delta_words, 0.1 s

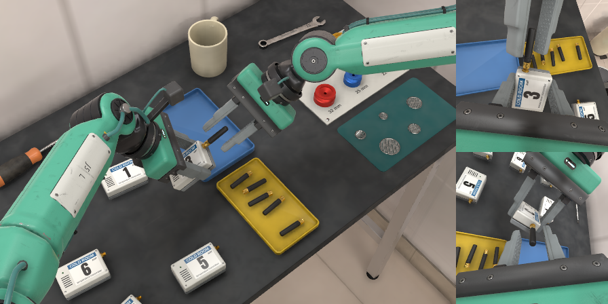R -17 793 577, -72 64 -25, -66 -55 52, 35. L -55 829 551, 61 77 21, 33 0 -95, 49. Camera 1788, 0 83 56, 100 0 0

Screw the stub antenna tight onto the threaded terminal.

R up 1 near 1 tipaway 22 ccw 19 tipleft 8 L right 0 close 13
